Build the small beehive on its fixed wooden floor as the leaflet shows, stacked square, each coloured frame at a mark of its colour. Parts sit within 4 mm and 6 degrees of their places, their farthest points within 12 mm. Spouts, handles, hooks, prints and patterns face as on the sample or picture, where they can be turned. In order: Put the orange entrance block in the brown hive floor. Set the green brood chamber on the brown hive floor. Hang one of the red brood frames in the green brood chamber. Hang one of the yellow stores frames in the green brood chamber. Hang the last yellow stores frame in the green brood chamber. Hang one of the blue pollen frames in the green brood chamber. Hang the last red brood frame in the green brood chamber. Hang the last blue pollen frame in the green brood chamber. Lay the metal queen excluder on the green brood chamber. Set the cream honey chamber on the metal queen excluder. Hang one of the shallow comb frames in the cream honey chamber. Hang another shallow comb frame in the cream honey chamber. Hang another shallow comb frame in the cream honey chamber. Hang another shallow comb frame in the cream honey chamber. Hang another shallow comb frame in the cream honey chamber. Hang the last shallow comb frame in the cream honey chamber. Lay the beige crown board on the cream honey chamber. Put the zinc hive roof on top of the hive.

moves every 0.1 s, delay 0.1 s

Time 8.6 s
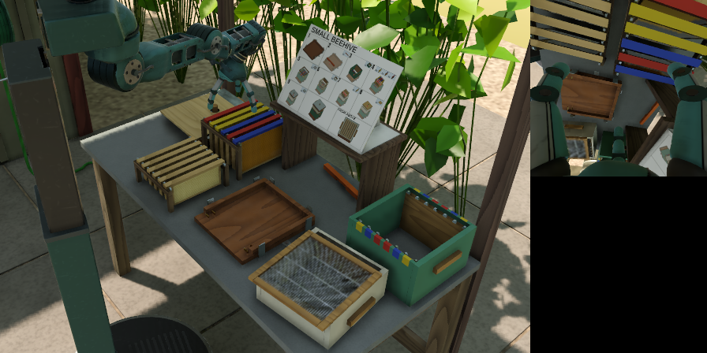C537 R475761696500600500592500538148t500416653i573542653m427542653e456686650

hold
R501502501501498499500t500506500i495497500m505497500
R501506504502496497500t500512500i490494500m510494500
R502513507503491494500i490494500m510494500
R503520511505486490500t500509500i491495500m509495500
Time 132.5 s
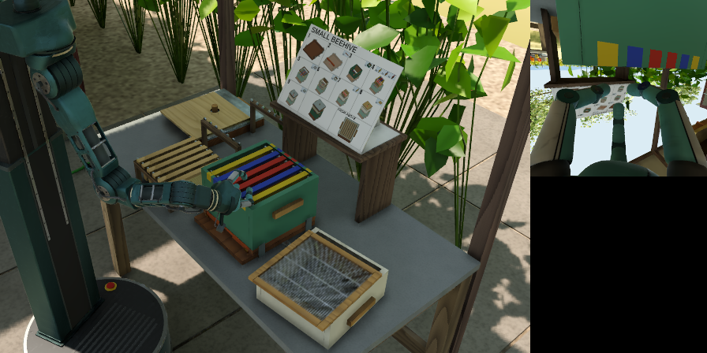C537 R486778597545529585428455553030t500477652i520512652m480511653e393771591

B559495425
B555495431
R499499501 B550496437
B544496444
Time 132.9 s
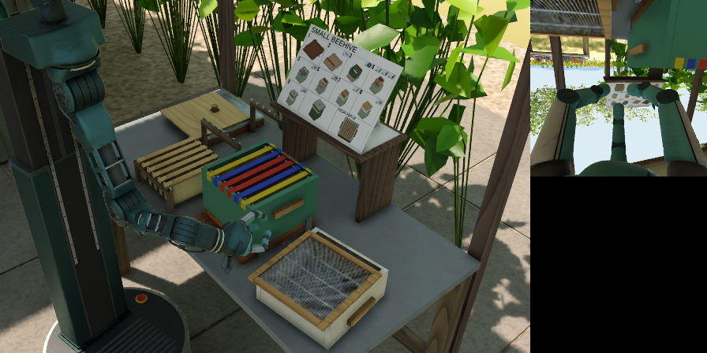C537 R498778552563528573442455568030t500477652i520512652m480511653e406771567

B538497453
B532498461
B525498472
R500499502 B517498480
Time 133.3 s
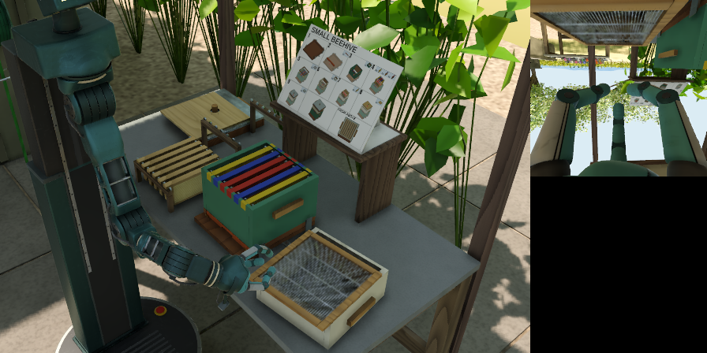C537 R500778521573528562453455576030t500477652i520512652m480511653e412771550

B509499489
R500499503
hold
hold
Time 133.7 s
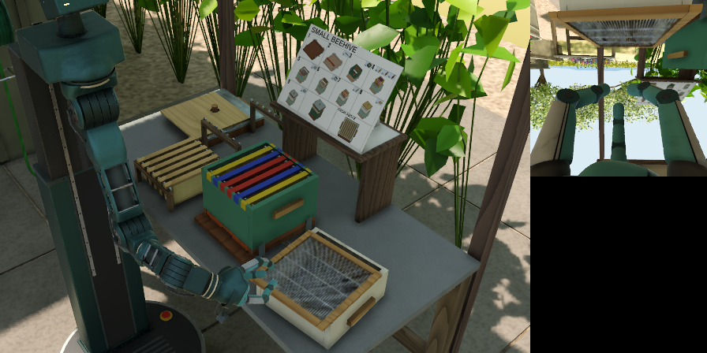C537 R501778513575528560456455577030t500477652i520512652m480511653e413771545

hold
hold
hold
hold
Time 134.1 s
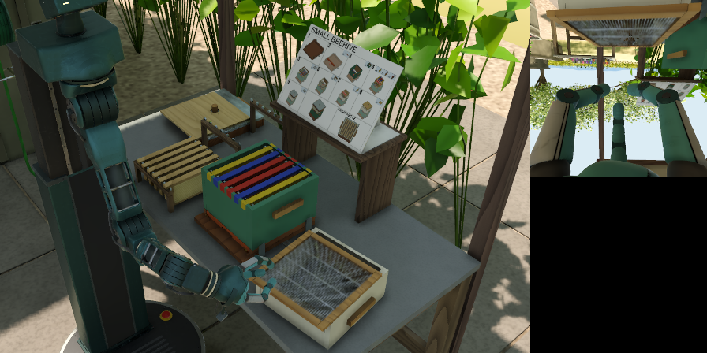C537 R500778514575528560456455577030t500477652i520512652m480511653e413771546

hold
B500500500
R500505500e500505500
R500514500e500514500
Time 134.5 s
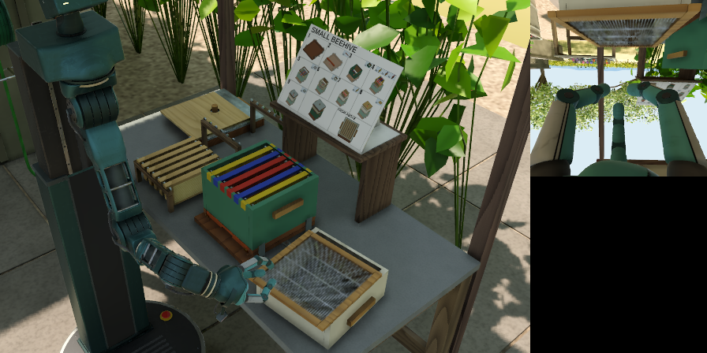C537 R500778514575528559456455578030t500477652i520512652m480511653e413771546

R500522500e500521500
R500523500e500523500
R500521500e500522500
R500515500e500517499
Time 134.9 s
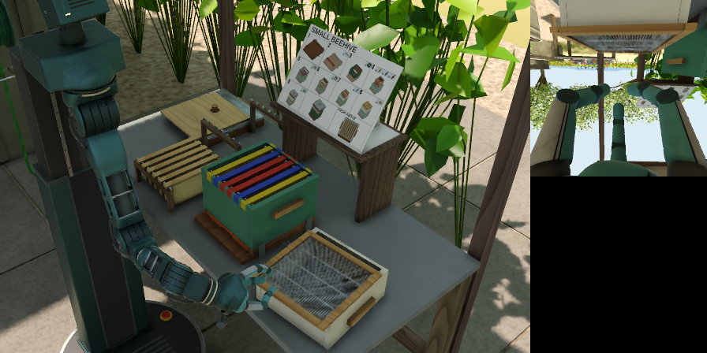C537 R500785514575528559456455578030t500477652i520512652m480511653e413778546

hold
hold
hold
hold
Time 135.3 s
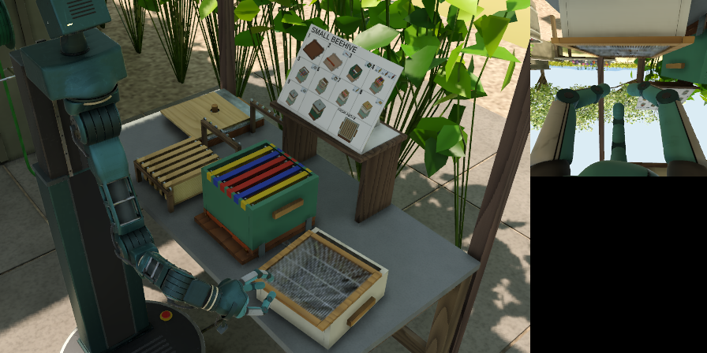C537 R500789514575528559456455578030t500477652i520512652m480511653e413783545

R502504500501499500500
R504510500501498499500
R507518500502497498500
R510525500504495497500
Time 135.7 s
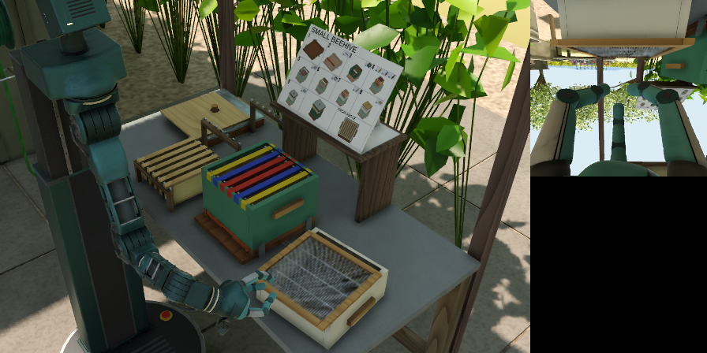C537 R501791514575528561455455577030t500477652i520512652m480511653e414782545

R513533500505493497500
R515538500506493496500
R515537500505494497500
R512532500504495498500
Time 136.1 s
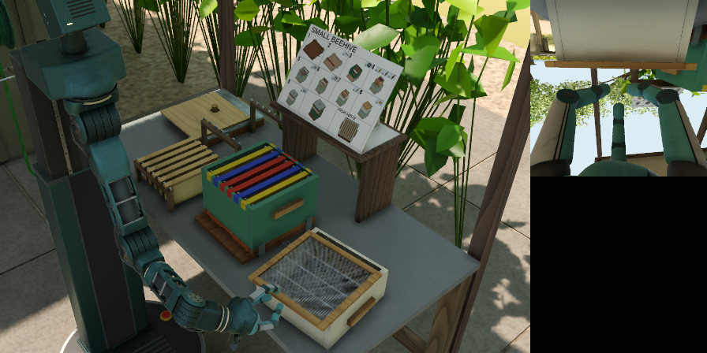C537 R506803514570519569445452569030t500477652i520512652m480511653e418779540

R508523500503496498500
R505515500
R502507500500499500500
hold
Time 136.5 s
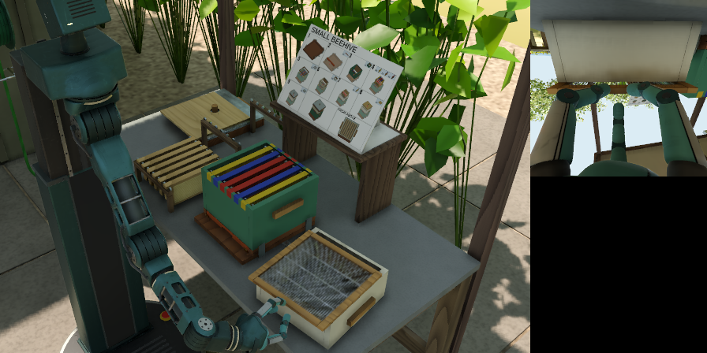C537 R510813514566513574440451563030t500477652i520512652m480511653e424772532

hold
R498500501500501500500
R497500503
R498500507500502500500
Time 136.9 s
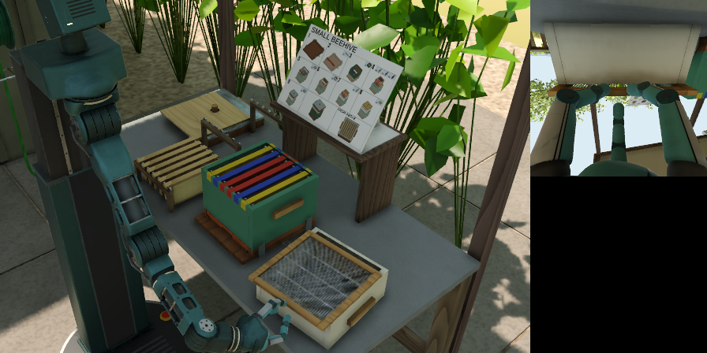C537 R510813514566514574440451563030t500477652i520512652m480511653e424772532

R501500510
R506500513500501500500
R509500513500501500500
R509500512
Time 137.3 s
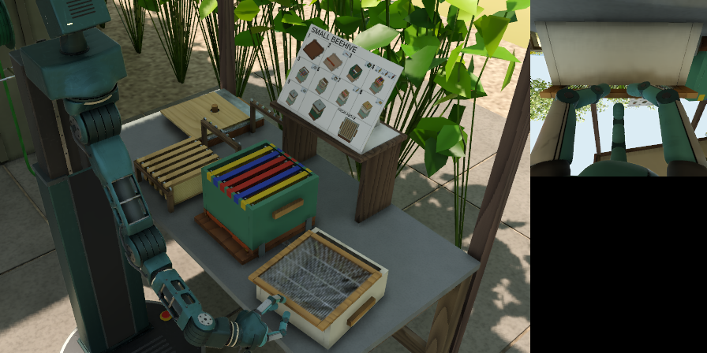C537 R510813518567514572441451564030t500477652i520512652m480511653e422776537

R507500509
R505499506
R503500503
hold
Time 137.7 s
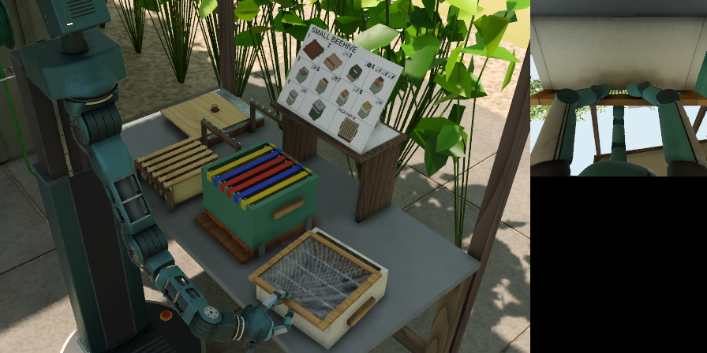C537 R513813522568514572442451565030t500477652i520512652m480511653e423777540

R501500500
hold
Rt500505500i496498500m505497500
hold
hold
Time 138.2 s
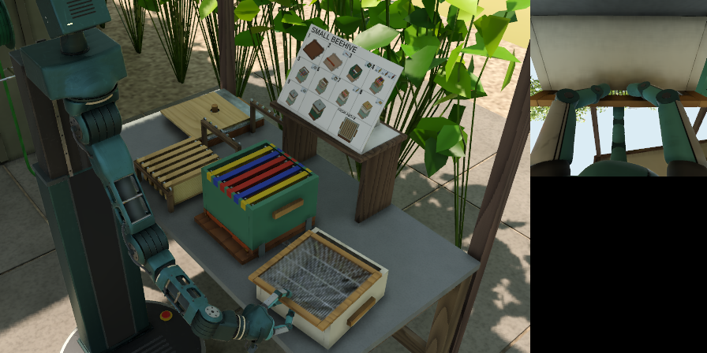C537 R514813522568514572442451565029t500477652i520511652m481511653e423777540

Rt500505500i496498500m505497499
Rt500505500i496498500m505497499
Rt500505500i496498500m501499499
Rt500506500i496497500
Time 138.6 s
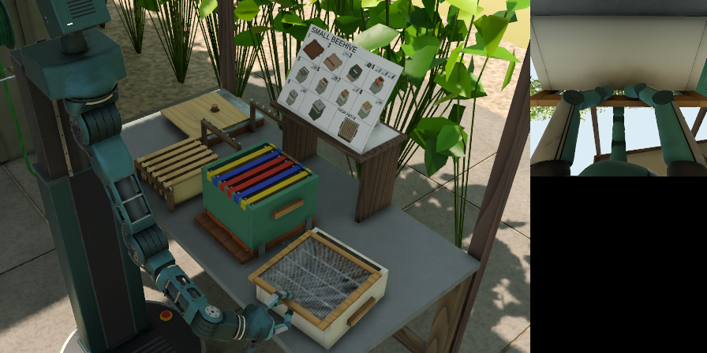C537 R514813522568514572442451565018t500483653i516509652m485509653e423777540

Rt500506499i495497499
Rt500507499
Rt500507499i495497500m501499500
Rt500507499i495497500
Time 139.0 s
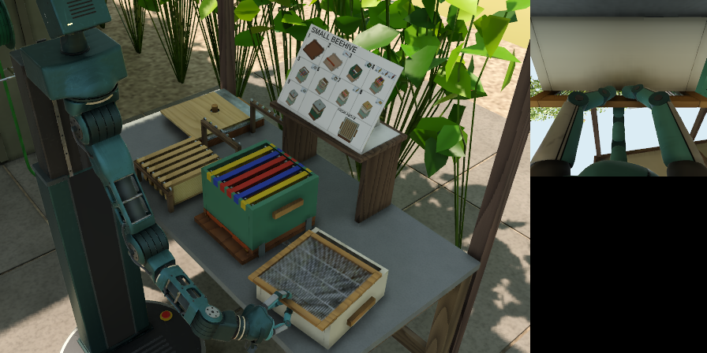C537 R514814522568514572442451565014t500487653i512507653m484509653e423777540

Rt500508499i495497500
Ri494496499m502499499
Rt500509495i491495494m510494495
Rt500520486i476486481m526485483
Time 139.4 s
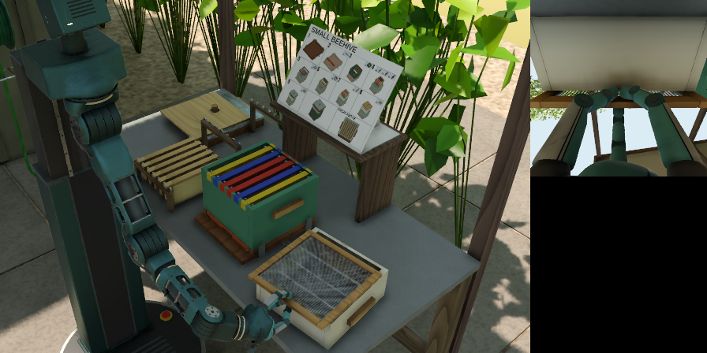C537 R514813522568514572442451565010t500491654i509505654m482510654e423777540

Rt500530477i465480466m539478469
Rt500526481i470482472m535480473
Rt500523484i473484477m532482477
hold
hold
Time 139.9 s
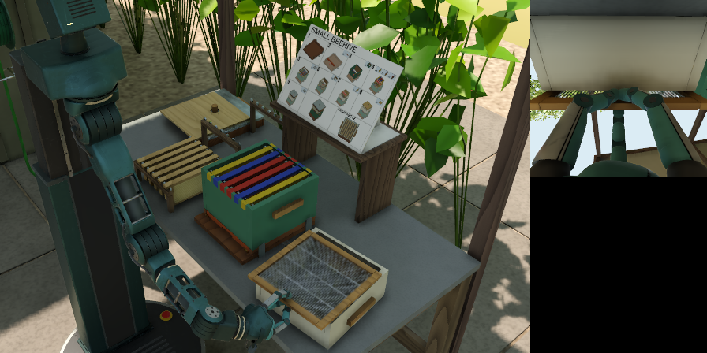C537 R514813522568514572441451565004t500494652i506503651m484509652e423777540

R499497500
R500493500501500500500
R500486501502500499500
R501478502503500498500
R503469503504500496500t500526482i470483473m535480473
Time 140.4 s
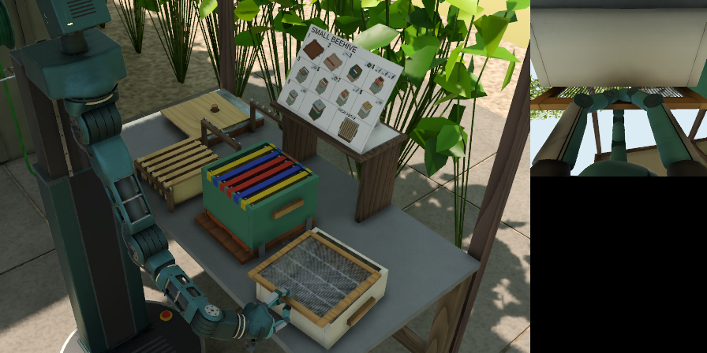C537 R514810522568512572441450564004t500494652i506503651m484509653e423777540

R504462505506500494500t500528479i467481468m538478469
R505457506508500492500t500531476i465480464m541476464
R505456507510500490500
R505459506512500489500
